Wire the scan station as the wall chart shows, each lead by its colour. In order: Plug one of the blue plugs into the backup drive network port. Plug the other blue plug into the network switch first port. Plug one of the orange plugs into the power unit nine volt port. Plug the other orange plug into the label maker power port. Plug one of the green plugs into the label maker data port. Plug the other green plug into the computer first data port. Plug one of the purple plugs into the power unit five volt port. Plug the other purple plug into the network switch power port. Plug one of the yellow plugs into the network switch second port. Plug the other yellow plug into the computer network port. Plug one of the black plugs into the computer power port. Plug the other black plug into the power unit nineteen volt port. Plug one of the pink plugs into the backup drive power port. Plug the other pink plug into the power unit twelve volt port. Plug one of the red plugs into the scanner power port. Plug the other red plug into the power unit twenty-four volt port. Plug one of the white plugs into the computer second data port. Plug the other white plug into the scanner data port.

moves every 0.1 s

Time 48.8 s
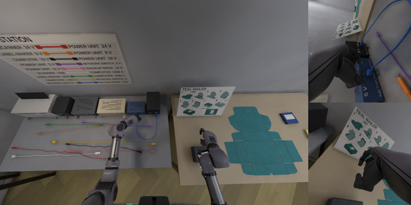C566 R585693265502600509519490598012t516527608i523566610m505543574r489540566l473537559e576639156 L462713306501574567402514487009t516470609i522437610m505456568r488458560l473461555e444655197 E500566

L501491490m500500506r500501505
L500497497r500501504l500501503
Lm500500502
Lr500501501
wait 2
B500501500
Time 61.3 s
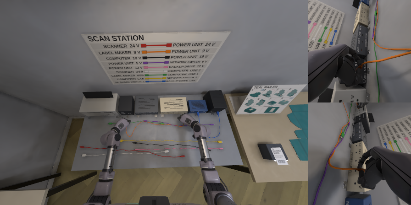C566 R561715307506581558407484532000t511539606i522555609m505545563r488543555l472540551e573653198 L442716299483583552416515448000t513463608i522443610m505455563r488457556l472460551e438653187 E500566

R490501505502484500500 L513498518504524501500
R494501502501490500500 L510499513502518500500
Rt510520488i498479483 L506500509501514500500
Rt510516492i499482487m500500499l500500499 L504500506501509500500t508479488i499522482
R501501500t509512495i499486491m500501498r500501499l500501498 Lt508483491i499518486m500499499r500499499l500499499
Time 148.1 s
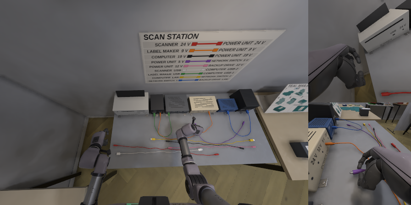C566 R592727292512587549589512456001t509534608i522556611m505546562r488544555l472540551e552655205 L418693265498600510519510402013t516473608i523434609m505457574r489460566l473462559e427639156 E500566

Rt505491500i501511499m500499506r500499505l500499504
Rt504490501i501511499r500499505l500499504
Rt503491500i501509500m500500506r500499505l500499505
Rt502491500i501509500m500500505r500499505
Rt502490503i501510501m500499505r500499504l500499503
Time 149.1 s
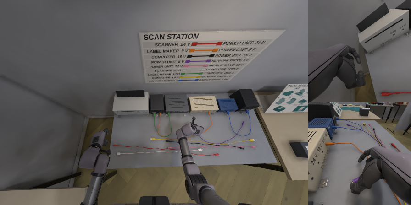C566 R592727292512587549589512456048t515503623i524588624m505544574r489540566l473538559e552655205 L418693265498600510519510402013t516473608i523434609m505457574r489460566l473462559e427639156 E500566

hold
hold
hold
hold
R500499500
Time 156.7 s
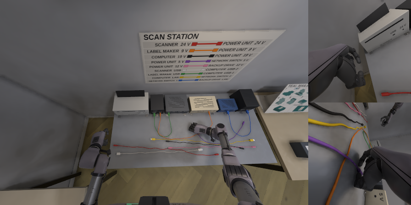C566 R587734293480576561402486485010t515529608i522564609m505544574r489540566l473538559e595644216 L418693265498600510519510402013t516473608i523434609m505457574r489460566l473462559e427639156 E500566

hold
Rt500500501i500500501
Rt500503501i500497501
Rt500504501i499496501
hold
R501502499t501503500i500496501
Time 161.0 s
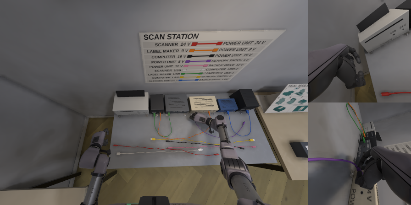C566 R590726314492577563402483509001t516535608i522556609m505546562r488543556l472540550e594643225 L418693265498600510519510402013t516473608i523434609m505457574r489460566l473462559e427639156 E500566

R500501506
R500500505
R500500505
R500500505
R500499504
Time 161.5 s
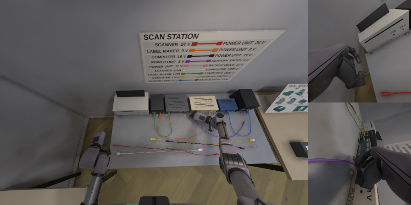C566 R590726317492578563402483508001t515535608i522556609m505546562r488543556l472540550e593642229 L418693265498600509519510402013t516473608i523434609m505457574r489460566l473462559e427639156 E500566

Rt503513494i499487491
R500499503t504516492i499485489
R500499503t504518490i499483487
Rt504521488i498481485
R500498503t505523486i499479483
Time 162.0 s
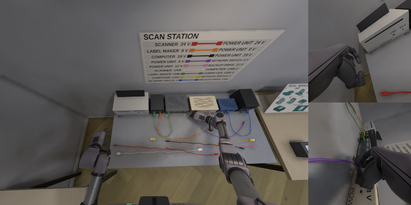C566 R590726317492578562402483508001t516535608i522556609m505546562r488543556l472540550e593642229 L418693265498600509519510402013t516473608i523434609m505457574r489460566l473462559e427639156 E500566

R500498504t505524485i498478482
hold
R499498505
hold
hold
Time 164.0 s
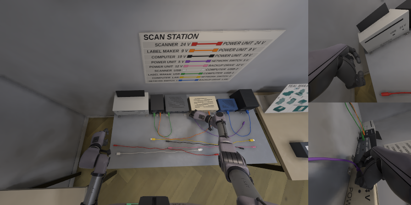C566 R590726319492578563402483508002t516534608i522557609m505546562r488543556l472540550e592642231 L418693265498600510519510402013t516473608i523434609m505457574r489460566l473462559e427639156 E500566

Ri500501500
R500499500t500498500i500502500
R500492497
R501483493
R502474484i500501500m500499504r500499503l500499503
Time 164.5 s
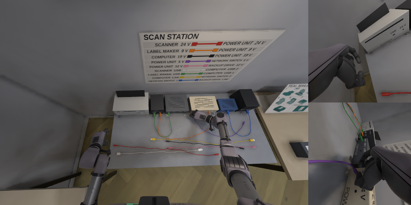C566 R590721317492578563402484509005t516532608i522559609m505546562r488543556l472540551e594643226 L418693265498600509519510402013t516473608i523434609m505457574r489460566l473462559e427639156 E500566

R501470478i500501500m500498507r500499505l501498505
R500474477m500498507r500499505l501498506
R500482481m500499507r500499505l500499505
R500491490m500500505r500499505l500500504
R500496496r500498504l500500502
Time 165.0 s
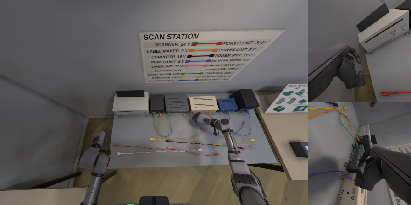C566 R591711308492578563402484509005t516532608i522560610m505543573r489541564l473538559e601642208 L418693265498600509519510402013t516473608i523434609m505457574r489460566l473462559e427639156 E500566

R499499500
Rm500500501
hold
Rl500500501
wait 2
B500497500
B500490500
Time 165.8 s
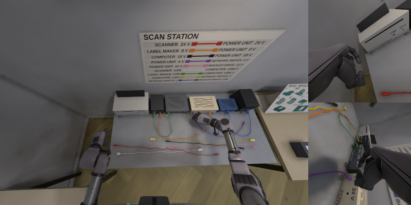C566 R590711308492578563402483508005t516532608i522560610m505543574r489540566l473538560e601642208 L418693265498600510519510402013t516473608i523434609m505457574r489460566l473462559e427639156 E500566

B500480500
B499470500
B499460500
B499451500
B499442500
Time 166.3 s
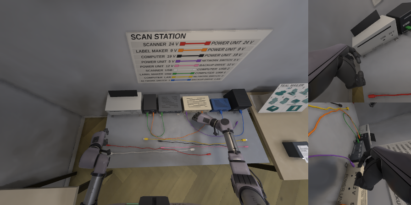C566 R590711308492578563402483508005t516532608i522560610m505543574r489540566l473538560e599642208 L417693265498600510519510402013t516473608i523434609m505457574r489460566l473462559e424639156 E500566

B499436500
B499432500
B498429500
B498427499
B498429499
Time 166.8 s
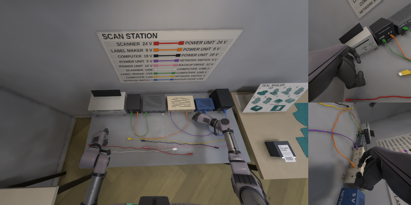C566 R590711308492578563402483508005t516532608i522560610m505543574r489540566l473538560e598642208 L418693265498600509519510402013t516473608i523434609m505457574r489460566l473462559e423639156 E500566

B499428500
B499433500
B499438500
B499445500
B499451500
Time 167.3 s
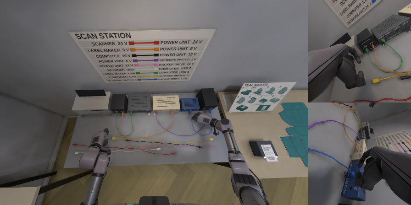C566 R590711308492578563402483508005t516532608i522560610m505543574r489540566l473538560e599642208 L418693265498600509519510402013t516473608i523434609m505457574r489460566l473462559e424639156 E500566

B499461500
B499470500
B500481500
B500491500
hold
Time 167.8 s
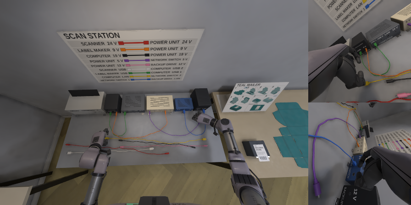C566 R591711308492578563402483508005t516532608i522560610m505543574r489540566l473538560e601642208 L418693265498600510519510402013t516473608i523434609m505457574r489460566l473462559e427639156 E500566

hold
hold
hold
hold
hold
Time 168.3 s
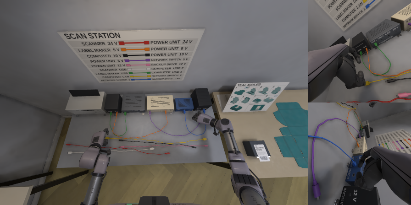C566 R590711308492578563402483508005t516532608i522560610m505543574r489540566l473538560e602642208 L418693265498600510519510402013t516473608i523434609m505457574r489460566l473462559e427639156 E500566

R504501498500505500500t500499500i500502500
R508502495500510499500t500497500i500504500
R512503492500517499500
R515504491500521499500
R518505489501525498500
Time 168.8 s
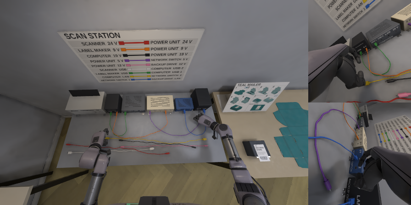C566 R597713305509578562407485533009t516529608i522564610m505543574r489540566l473538560e602642199 L418693265498600510519510402013t516473608i523434609m505457574r489460566l473462559e427639156 E500566

R520506488501527498500
R518508488501526498500
R516510491500522498500
R510514495501515499500
R506517497501508499500
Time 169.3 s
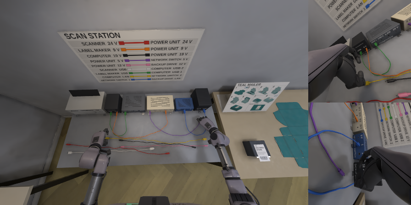C566 R605718300532577555424486563010t516529608i522564610m505543574r489540566l473538560e596645189 L418693265498600509519510402013t516473608i523434609m505457574r489460566l473462559e427639156 E500566

R503512499500504499500
hold
hold
hold
hold
R499509500
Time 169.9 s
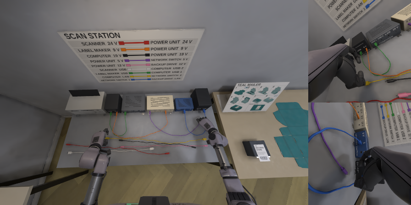C566 R606720300534577554425487565010t516529608i522564610m505543574r489540566l473538560e594646190 L418693265498600510519510402013t516473608i523434609m505457574r489460566l473462559e427639156 E500566

R498518500500501500500
R498523500
R498524501500501500500
R500522500500501500500
R499519500
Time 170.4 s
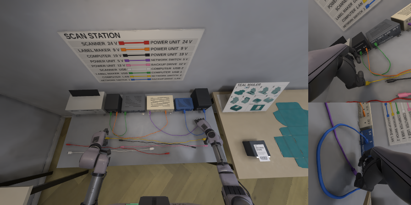C566 R605731300535577554426487566010t516529608i522564610m505543574r489540566l473538560e591648196 L418693265498600510519510402013t516473608i523434609m505457574r489460566l473462559e427639156 E500566

R500513500
R500509500500500500500
R501505500
hold
hold
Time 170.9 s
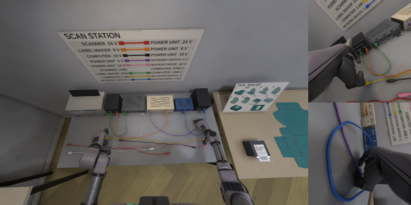C566 R605734300535577554426486566009t515529608i522564609m505543574r489540566l473538560e590648199 L418693265498600510519510402013t516473608i523434609m505457574r489460566l473462559e427639156 E500566

Rt501505501i500497501
Rt501506501i500496501
R500502499
Ri499496501
Rt500501500i500496501
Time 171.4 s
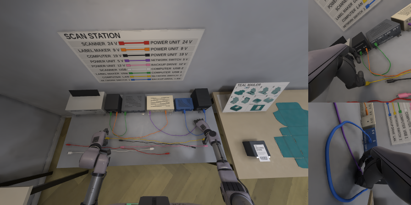C566 R605734301534577554426486566001t516535609i522560609m505543574r489540566l473538560e590648199 L418693265498600510519510402013t516473608i523434609m505457574r489460566l473462559e427639156 E500566

Rt500502500i500496501
Rt500498499i500500501
Rt501508495i499492496m500500498r500501499l500500498
Rt503518490i499484490m500500497r500500497
Rt504523486i498480485m500500497l500500497
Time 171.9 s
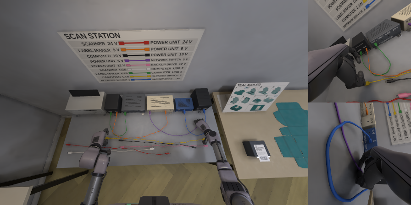C566 R605734301535577554426486566000t515536607i522558608m505543572r489540564l473538558e590648199 L418693265498600510519510402013t516473608i523434609m505457574r489460566l473462559e427639156 E500566

Rm500500497r500500497
Rt505523486i498479486m500500497r500500497l500500498
Rm500500497l500500498
Rt507522486i498478485m500500497r500500497l500500498
hold
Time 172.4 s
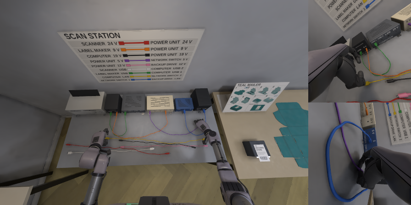C566 R605734301534577554426486566000t512537607i522558609m505544567r489540559l473538555e590648199 L418693265498600510519510402013t516473608i523434609m505457574r489460566l473462559e427639156 E500566

R500498498t508522486m500500497r500501497l500501498
R498491498
R491482497500498500500i498478483m500500497r500501498l500501498
R481475496500496500500t508519489i499481486m500501498r500501499l500501498
R468476492500493500500t507514492i499485489m500501497r500501498l500501498
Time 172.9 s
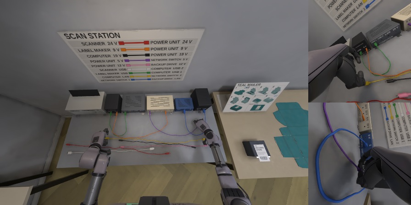C566 R600727299532577555424487564000t513537608i522557610m505544563r488542556l472539552e589648193 L418693265498600510519510402013t516473608i523434609m505457574r489460566l473462559e427639156 E500566

R455480489500490501500t506512493i499487491r500501499l500501498
R445485490499487502500t506515491i499485489m500501499r500501499
R441489495499484502500t506518490i499483487r500501500
R443491507499481502500t506520488i498481485
R447490522499479502500t507522486i499479483m500500501
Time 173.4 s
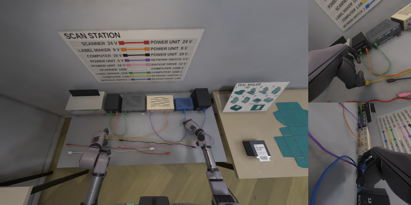C566 R572720298515578560410486542000t514537608i522557610m505545562r488543555l472540550e579650186 L418693265498600509519510402013t516473608i523434609m505457574r489460566l473462559e427639156 E500566

R458489534499479502500t507523485i498478482
R468490538498481502500
R479492533498485502500
R487495525499490501500
R493497515499494501500
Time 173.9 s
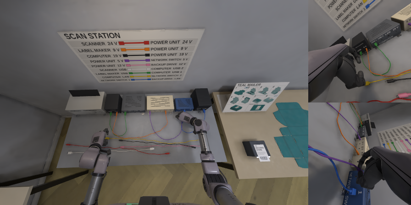C566 R558716313498580560403485518000t513537608i522557610m505545563r488543555l472540550e573653206 L418693265498600510519510402013t516473608i523434609m505457574r489460566l473462559e427639156 E500566

R497499507t508519488i499481485m500500499
Rt507515492i499485489m500500498r500501499l500501499
Rt506510495i499489492
Rm500501500
Rm500500501l500500501
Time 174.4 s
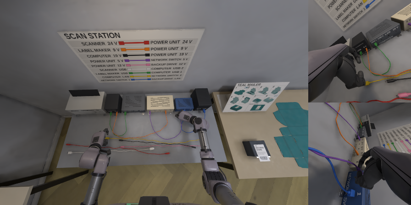C566 R558716314497580560403484516000t516536609i522557609m505545561r488544555l472541549e573653209 L418693265498600510519510402013t516473608i523434609m505457574r489460566l473462559e427639156 E500566

hold
Rr500499501l500499501
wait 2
R500506501501498500500
R501513502501497500500
R501517504501496500500
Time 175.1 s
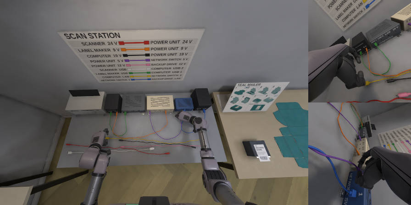C566 R558718315496580560402484515000t516536609i522557609m505545562r488543556l472540551e574653211 L418693265498600509519510402013t516473608i523434609m505457574r489460566l473462559e427639156 E500566

R501518505501496500500
R501516506501496500500
R501513507501497500500
R500508508
R499504508500499500500
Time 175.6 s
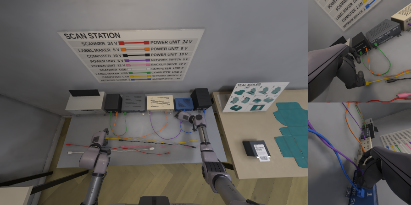C566 R558726318492579561402484508000t516536609i522557609m505545562r488543556l472540551e574651220 L418693265498600510519510402013t516473608i523434609m505457574r489460566l473462559e427639156 E500566

R499501507
R500500505
R500499505
R500499505
hold
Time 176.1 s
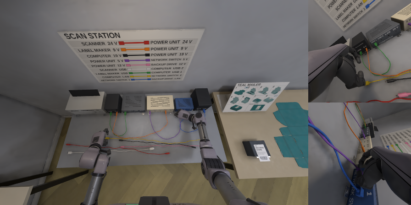C566 R558726321492579561402484508000t516536609i522557609m505545562r488543556l472540551e573650223 L418693265498600509519510402013t516473608i523434609m505457574r489460566l473462559e427639156 E500566

R500499503t503512494i499489493m500500501
Rt503515492i499486491
Rt503517490i499484489
R500498503t504520488i499482487
Rt504522486i498480485
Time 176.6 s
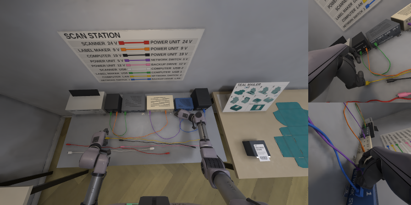C566 R558726321492579561402484508000t516536609i522557609m505545563r488543556l472540551e573650224 L418693265498600509519510402013t516473608i523434609m505457574r489460566l473462559e427639156 E500566

R500498503t505524484i499479483
R500498504
hold
R500498505
hold
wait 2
